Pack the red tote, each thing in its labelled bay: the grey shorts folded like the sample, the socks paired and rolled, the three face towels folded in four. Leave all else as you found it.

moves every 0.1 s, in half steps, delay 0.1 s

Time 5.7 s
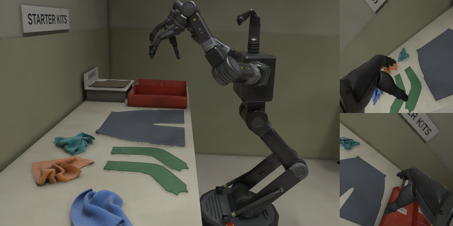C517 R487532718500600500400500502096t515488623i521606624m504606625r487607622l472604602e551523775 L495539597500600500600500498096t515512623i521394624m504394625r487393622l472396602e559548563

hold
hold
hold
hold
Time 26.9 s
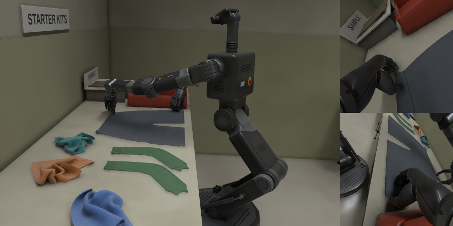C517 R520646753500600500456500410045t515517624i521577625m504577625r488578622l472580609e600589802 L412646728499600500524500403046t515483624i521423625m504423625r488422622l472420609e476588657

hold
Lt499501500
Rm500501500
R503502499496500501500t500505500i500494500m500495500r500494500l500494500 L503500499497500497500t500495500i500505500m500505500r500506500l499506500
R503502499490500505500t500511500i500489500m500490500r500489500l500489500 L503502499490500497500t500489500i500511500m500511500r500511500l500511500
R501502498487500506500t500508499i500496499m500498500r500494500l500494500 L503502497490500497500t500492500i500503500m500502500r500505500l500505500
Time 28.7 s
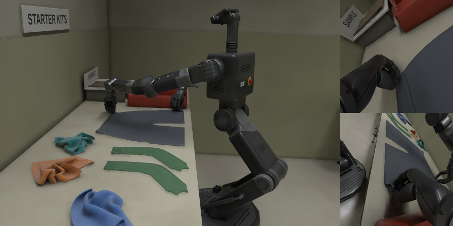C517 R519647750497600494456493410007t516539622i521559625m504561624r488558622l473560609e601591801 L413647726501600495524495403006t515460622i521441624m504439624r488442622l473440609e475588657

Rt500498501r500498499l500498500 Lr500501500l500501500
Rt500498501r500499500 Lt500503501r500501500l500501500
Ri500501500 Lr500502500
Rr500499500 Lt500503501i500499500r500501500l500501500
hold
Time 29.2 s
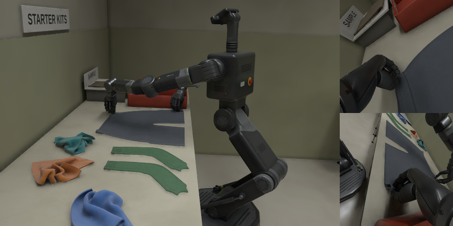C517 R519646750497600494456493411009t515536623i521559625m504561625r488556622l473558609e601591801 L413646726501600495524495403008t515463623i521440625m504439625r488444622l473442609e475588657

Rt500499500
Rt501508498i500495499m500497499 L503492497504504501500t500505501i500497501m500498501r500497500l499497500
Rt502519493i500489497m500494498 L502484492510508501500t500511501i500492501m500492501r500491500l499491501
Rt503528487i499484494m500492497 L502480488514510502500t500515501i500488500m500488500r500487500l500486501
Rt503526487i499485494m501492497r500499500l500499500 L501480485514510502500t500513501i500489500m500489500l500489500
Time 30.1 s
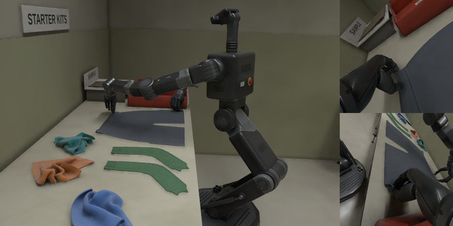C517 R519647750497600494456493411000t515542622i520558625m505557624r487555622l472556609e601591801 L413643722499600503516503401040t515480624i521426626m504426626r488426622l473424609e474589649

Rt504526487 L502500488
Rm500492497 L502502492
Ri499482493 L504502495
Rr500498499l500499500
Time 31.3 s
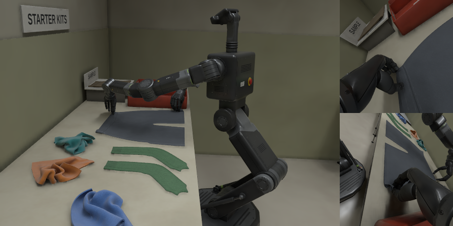C517 R519646750497600494456493411000t516542622i522557625m505556625r487553622l472554609e601591801 L413644720500600503515503401040t515480624i521425626m504426626r488425622l472423609e474590646

L515510499
L509512499
L504510499
L503508499
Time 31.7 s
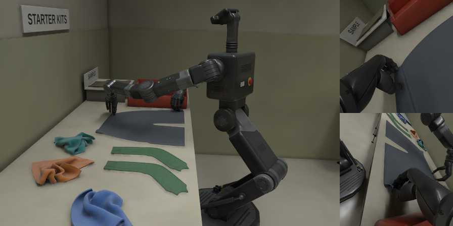C517 R519646750497600494456493411000t516542622i522557625m505556624r487553622l472553609e601591801 L415645720499600503515503401040t515480624i521425626m504426625r488425622l472423609e474592644

hold
Li500501500
Lm500499500
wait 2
Lt500499500i500503500m500501500r500502500l500502500
L503504499t500495500i500506500m500505500r500505500l500506500
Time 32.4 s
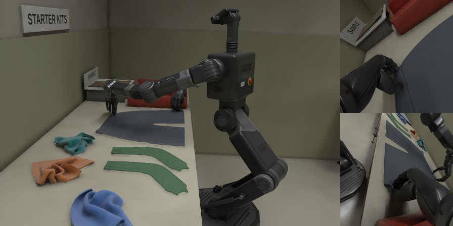C517 R519646750497600493456493411000t516542622i522557625m505556624r487553622l472553609e601591801 L415646720499600503515503401040t515481624i521426626m504425625r488425622l472423609e475592645

Lr500505500
Li500506500m500505500r500506500l500505500
Lt500495500i500506500m500505500r500506500l500505500
Li500507500m500505500r500506500l500505500
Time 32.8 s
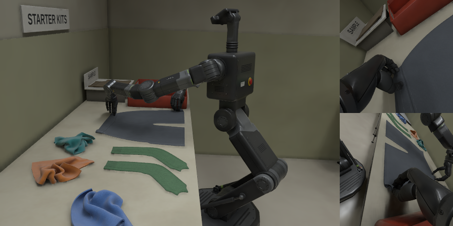C517 R519646750497600494456493411000t516542622i522557625m505556624r487553622l472553609e601591801 L415646720499600503515503401032t515478624i521432626m504431625r488432622l472430609e475592645

Lt500495500i500507500m500505500r500506500l500505500
Lt500494500i500507499m500505500r500506500l500505500
Lt500494500i500508499m500505500r500506500l500505500
Lt500493500i500507500m500505500r500506500l500505500
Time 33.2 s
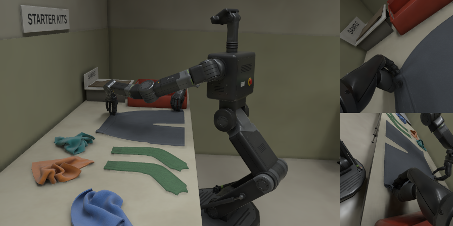C517 R519646750497600494456493411000t516542622i522557625m505556624r487553622l472553609e601591801 L415646720499600503515503401022t515475625i521438626m504437625r488439622l472436609e475592645

Lt500493500i500506500m500505500r500506500l500505500
Lt500492499i500506499m500505500r500506500l500505500
Lt500491499i500507499m500505500r500506500l500505500
Lt500491499i500506499m500505500r500506499l500505500
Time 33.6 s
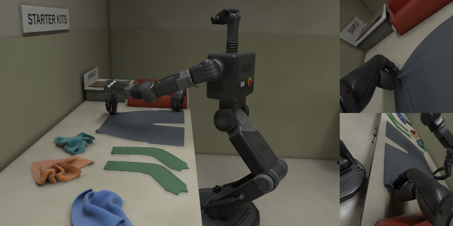C517 R519646750497600494456493411000t516542622i522557625m505556624r487553622l472553609e601591801 L415646720500600503515503401009t515469625i521446626m504444625r487447622l472443609e475592645

Lt500497499i500506499m500505500r500505499l500505500
Lm500506500l500505500
Li499502500m500506500l500504500
Lt501492498i499504499m500502499
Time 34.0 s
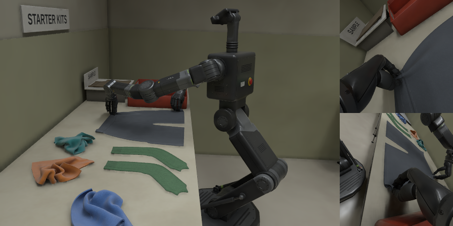C517 R519646750497600493456493411000t516542622i522557625m505556624r487553622l472553609e601591801 L415646720499600503515504401006t514470625i522450626m504449626r487453621l472449609e475592645

Lt502478494i499510496m500504497
Lt504466487i498516493m501507495
L501506496t505461483i497520491m501509495
Lm501510495
Lm501511495
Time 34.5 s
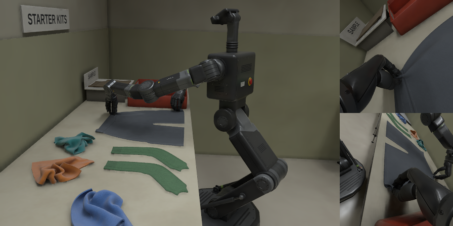C517 R519646750497600494456493411000t516542622i522557625m505556624r487553622l472553609e601591801 L415646720499600503515504401002t515467625i523451625m504449625r487453621l472451609e475592645

Lt505462482i496520490
hold
Lm500511494
Lt505462482
hold
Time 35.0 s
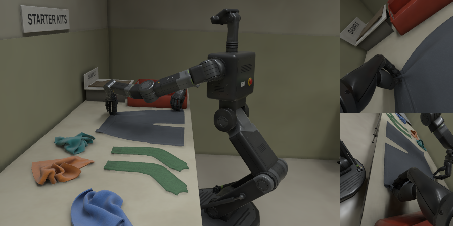C517 R519646750497600494456493411000t516542622i522557625m505556624r487553622l472553609e601591801 L415646720499600504515504401002t514466625i522450625m504449626r487453621l472451609e475592645

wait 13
R503494499 L501504496
R501484496 L501500496
R501470492503500499500 L501494496
R499458489 L501486496
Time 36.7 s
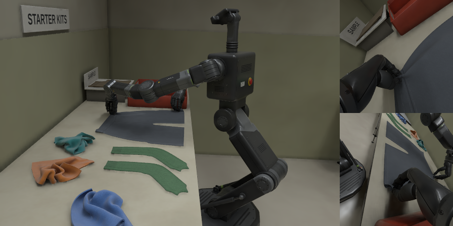C517 R519646750497600494456493411000t516542622i522557625m505556624r487553622l472553609e601591801 L415646720500600503515503401002t514466625i522450626m503449626r487453621l472451609e475592645

R501446484503498499500 L502478494t505462482
R500438479503498499500 L502472492
R500434473505498497500e477468505 L502470492
R500432468505498497500e473464506 L502468492
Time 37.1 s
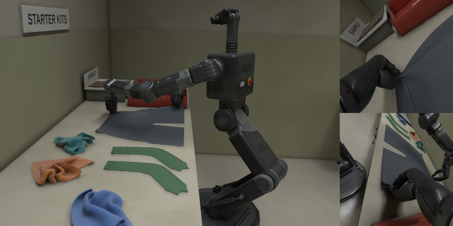C517 R519637748498600495457495410000t517542622i522557625m505556624r487553622l472553609e599587802 L415643720500600503515503401001t514466625i522450626m503449626r487453621l472451609e474591643

R501434465503496497500e472466503 L503468490502500501500
R500436462503496499500 L501470490
R500436456503496499500 L502470488
R501440452 L502470486502500501500
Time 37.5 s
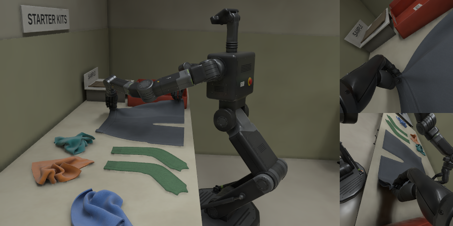C517 R519626742499600498458498409000t517542622i522557625m505556624r487553622l472553609e594581803 L415638718499600504515504401001t514466625i522450626m503449626r487453621l472451609e473590639

R502446448503496499500 L503470484504500501500
R501450446 L501472484
R500452443501496498500 L500474481503500499500
R500456441500496500500 L500474481503500499500
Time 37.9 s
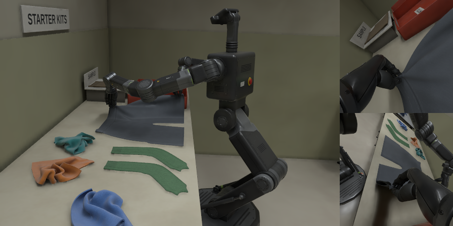C517 R519614732500600500460500408000t517542622i522557625m505556624r487553622l472553609e587576802 L415632715499600506515506401001t514466625i522450626m503449626r487453621l472451609e473589635

R501460439500496500500 L500474481504500501500
R500466441 L504476482
R500472448500498500500 L504480482502500501500
R502478454e465482484 L503484484
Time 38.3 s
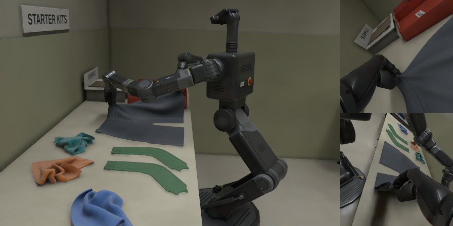C517 R518607721500600500462500407000t517542622i522557625m505556624r487552622l472553609e578573798 L415628712498600508515508402001t514466625i522450626m503449626r487453621l472451609e473588631

R503484465500498500500e473484487 L501488490
R502490475 L502490492
R502492488 L503490497502500501500
R502496494
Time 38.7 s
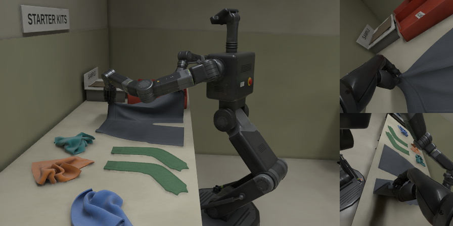C517 R518604713501600500463500407000t517542622i522557625m505556624r487552622l472553609e572570796 L415626709499600508516508402001t514466625i522450626m503449626r487453621l472451609e473587629

L502496501
hold
hold
hold
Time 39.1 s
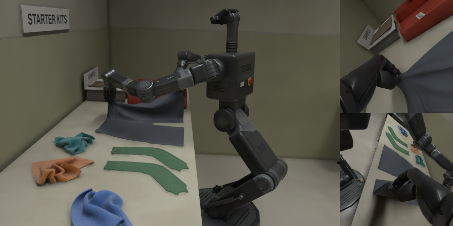C517 R518603713500600500463500407000t517542622i522557625m505556624r487552622l472553609e572570795 L415625709499600509516509402001t514466625i522450626m503449626r487453621l472451609e473587629

R504498501
R506498502
L504498501
hold
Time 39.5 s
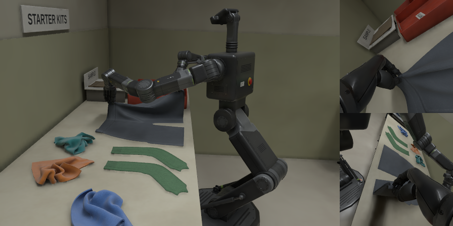C517 R518603713500600500463500407000t517542622i522557625m505556624r487552622l472553609e572570796 L415625709499600509516509402001t514466625i522450626m503449626r487453621l472451609e473587629

hold
hold
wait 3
B499501500
B496506497
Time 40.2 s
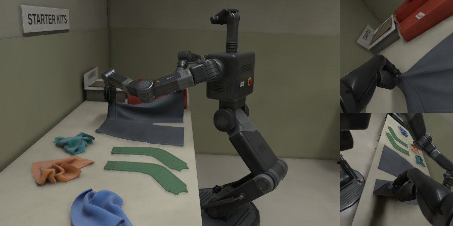C517 R518603713500600500463500407000t517542622i522557625m505556624r487552622l472553609e572570796 L415626709499600509516509402001t514466625i522450626m503449626r487453621l472451609e473587629

B490516493
R503498497 B483526489
B476536486
B471544483
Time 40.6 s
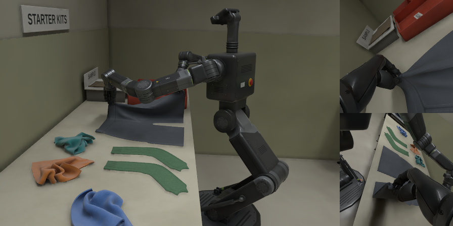C517 R519603707500600500461500408000t517542622i522557625m505556624r487552622l472553609e574570789 L416626705499600508513508401001t514466625i522450626m503449626r487453621l472451609e472587624

B467551480
B464555478
B463558477
B462558477
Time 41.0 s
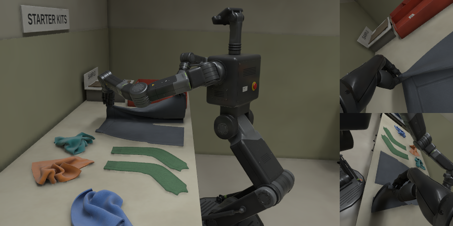C517 R519603685500600500456500410000t517542622i522557625m505556624r487552622l472553609e579570766 L416626689499600509508509401001t514466625i522450626m503449626r487453621l472451609e468587606

B463557477
B465554478
B469548481
B473541484
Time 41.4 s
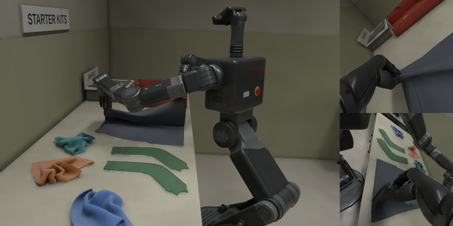C517 R518603664500600500451500413000t517542622i522557625m505556624r487552622l472553609e583570739 L415625674500600509502509400001t515466625i522450626m503449626r487453621l472451609e461587587

B479532487
B485523490
B492513495
hold
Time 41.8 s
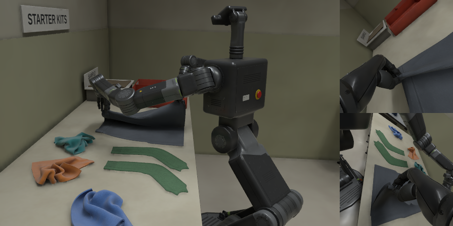C517 R517603649500600500447500415000t516542622i522557625m505556624r487552622l472553609e585570723 L414625664500600509498509400001t515466625i522450626m503449626r487453621l472451609e457587576

hold
hold
hold
hold
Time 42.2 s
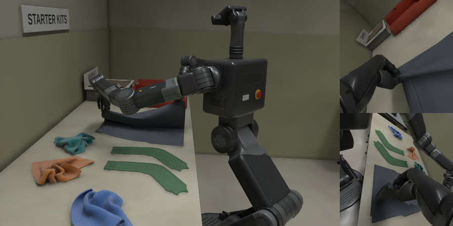C517 R516604650500600500447500415000t516542622i522557625m505556624r487552622l472553609e584570721 L414626665500600509498509400001t515466625i522450626m503449626r487453621l472451609e456587575

L503496497
hold
R503498503
hold
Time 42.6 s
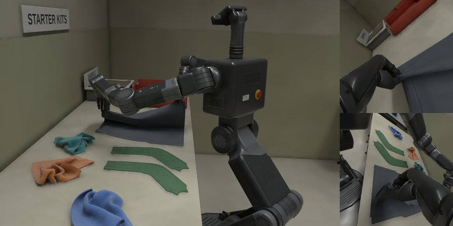C517 R516603649500600500448500415000t516542622i522557625m505556624r487552622l472553609e584570721 L414626664500600509498509400001t515466625i522450626m503449626r487453621l472451609e456588574

hold
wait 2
R503500490500498500500 L501498496
R502504482500496500500 L502500494
R502508469500492500500 L501504490502500501500
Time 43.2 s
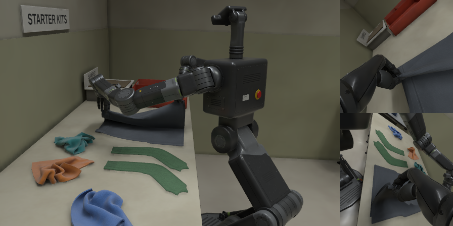C517 R516603649500600500448500415000t516542622i522557625m505556624r487552622l472553609e584570721 L414626664500600509498509400001t515466625i522450626m503449626r487453621l472451609e456587574

R498512460500490500500 L501506485
R498518449500488500500 L500508481504500499500
R498526442500486500500 L499510479504500499500
R498532441502484501500 L499514479504500499500
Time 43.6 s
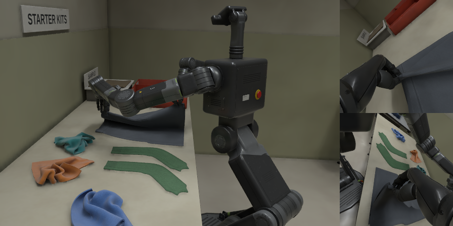C517 R516606642501600500453500412000t516542622i522557625m505556624r487552622l472553609e578572718 L414627662500599510498510401001t515466625i522450626m503449626r487453621l472451609e457589572

R498536441502484501500 L498516480504500501500
R497542444504484501500 L500518481504500501500
R496548446504486499500 L500518481504500501500
R497552453504486499500 L501518484504500499500
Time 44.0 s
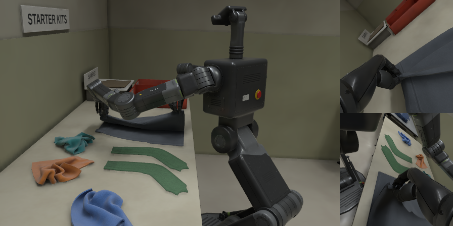C517 R515613631501600502462502407000t517542622i522557625m505556624r487552622l472553609e570575713 L413631658500599513498513401001t515465625i522450626m503449626r487453621l472451609e457591568

R498556455505488497500 L501518484
R498556460506488500500 L501520485502500501500
R500560462507488498500 L501520485502500501500m502512494
R498560466506488500500e473520468 L500522487
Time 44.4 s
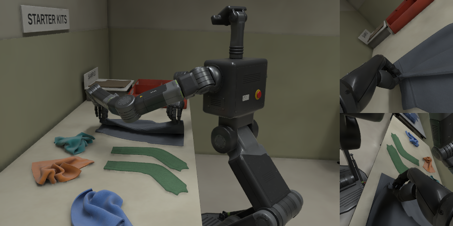C517 R514624622502600505470506405000t517543622i522557625m505556624r487552621l472553609e563580706 L413635655500599515498515401001t515465625i522450626m503449626r487453621l472451609e458593565

R498560468504490499500 L499520489502500501500
R499552472504492499500 L501518492502500501500t505462482
R501544477503492499500 L502516494
R501534484502494501500 L502512494502500501500
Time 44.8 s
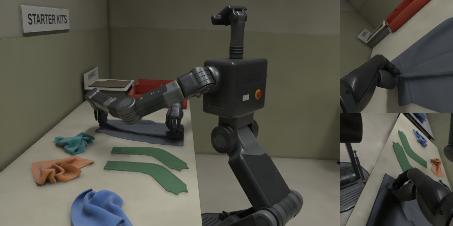C517 R513635616502600509477510403000t517543622i522557625m505556624r487552621l472553609e558585700 L412639653500599516498516401001t515465625i522449626m501450626r487453621l472451609e459595563

R501524490502496501500 L501508496
R501512496m500491497
hold
hold
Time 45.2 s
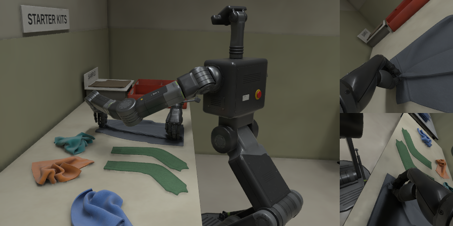C517 R513641614502599511480511403000t517543622i522557625m505556624r487552621l472553609e557587697 L412641652500598517498517402001t515465625i522449626m501450626r487453621l472451609e460596563

Rt503527486r500499500
R504498499
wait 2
Rm500491496
L503498499
R503498499t501519491i498487495m500497498r500504501l499504501 L503498497t503471488i497514494m503505497r499495501l498496501
R502498494t499497499i499503499m500509500r500515501l498513502 L502498494t501493497i499495500m502489500r499482502l497485502
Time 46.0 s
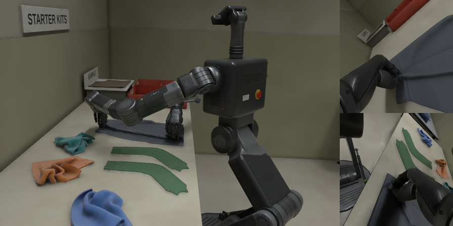C517 R513641614502599511480511403000t517543622i522558626m504555625r487551622l472553609e557587698 L412641652500598517498517402001t515465625i522449626m501450626r487453621l472451609e460596563

R501498490t498478502i499516500m500518500r500519500l500522501 L502498492t501514500i500479500m501480500r498470502l500478501
R502500486t499473502i499518500m500515500r501520500l501520499 L502498488t501521500i501476499m501480499r501480500l502477499
R502500486t499477502i500516500m500513500r501512499 L502498486t501522500i500479498m501486499r502492498
R502500486t500490500i500506500r500507499l501506499e495514488 L503498484t500509499i500491499m501491499r501496498l501492499
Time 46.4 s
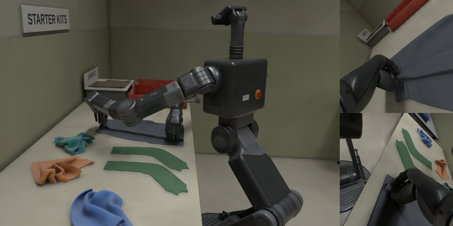C517 R513641612502599511480511403030t515526624i521571625m504571625r487570622l472574610e556588696 L412642651500598517498517402029t515475625i521432626m503431626r486427623l472429611e460596561

R501500485t500498500e498522487 L503498484t500501500i500498500m500496500
R501500485m500501500e499526485 L502498486r500496500
R501498485e499524483 L501496485
R502498486e499522483 L502498486
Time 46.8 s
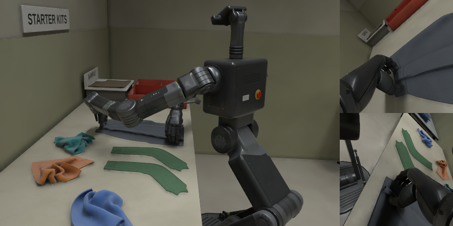C517 R513642610502599511480511403046t515516624i521577625m504577625r487577621l472579609e556591694 L412642648500598517498517402046t515484624i521423625m504423625r487423621l473421610e460596559

R502500486e501522485 L502498486
R503500490e501522485 L503500490
R502500494 L502498494
hold
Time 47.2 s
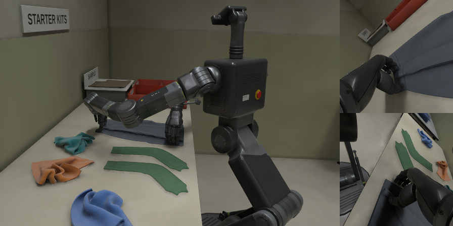C517 R513642607502599511480511403046t515516624i521577625m504577625r487577621l472579609e556595691 L412642645500598517498517402045t515483625i521423625m504423625r488423622l473421610e461596557

R503498499
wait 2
R502486501497502501500 L504492499
R504474501496506501500 L507486498498502499500
R503458503493510502500 L509480497494502500500
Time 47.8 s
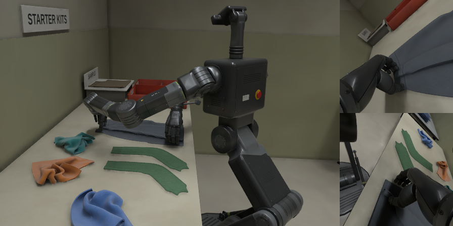C517 R513641607502599510480511403046t515516624i521577625m504577625r487577621l472579609e556596691 L412642645500598517498517402045t515483625i521423625m504423625r488423622l473421610e461596557

R504448506493512502500 L511478497491502501500
R503436511491516503500 L514474496491502501500
R503428518490522505500 L516468495491502501500
R502426526491528503500 L518466495487502500500
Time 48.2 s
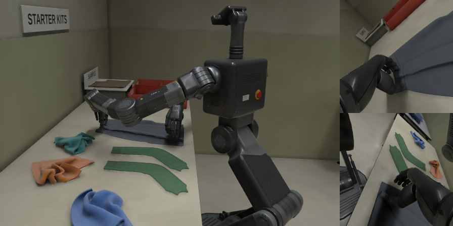C517 R513632608501600505472506404046t515516624i521577625m504577625r487577621l472579609e557594694 L414639644500599513497513401045t515483625i521423625m504423625r488423622l473421610e460594556

R503432535493532502500 L524470497485504501500
R499436554497538501500 L531476502483506501500
R498440571499540502500 L537484502483506501500
R496444589500542500500 L543488503483506501500
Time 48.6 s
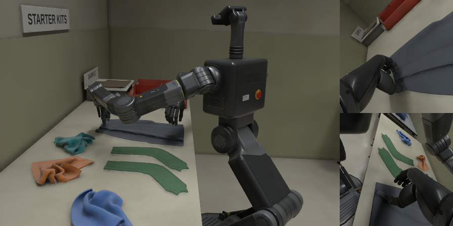C517 R513619614500600500453500412046t515516624i521577625m504577625r487577621l472579609e561590701 L417633643500600504494504400045t515483625i521423625m504423625r488423622l473421610e458590556

R497450600500540500500 L548488507484506503500
R494454608500540500500 L552490508484506503500
R496460610500536500500 L551490510487504502500e494488506
R493466613501536498500 L554494509485504501500
